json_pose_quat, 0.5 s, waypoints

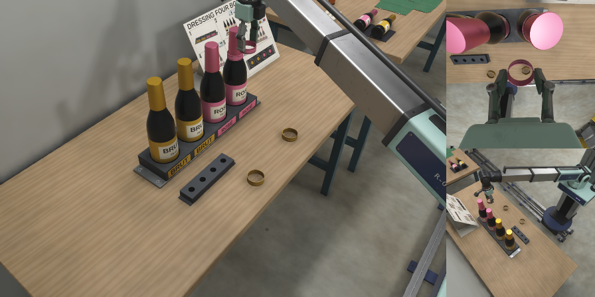R 870 -302 314, 0 -1 -100, 0 -100 1, 52. Camera 263 581 911, 44 -56 -70, -78 -62 0
{"arm": {"position": [0.870, -0.302, 0.314], "rotation": [0.003, 1.000, 0.002, 0.000], "gripper": 0.052}}

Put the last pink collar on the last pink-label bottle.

{"arm": {"position": [0.933, -0.226, 0.384], "rotation": [0.001, 1.000, 0.002, 0.000], "gripper": 0.048}}
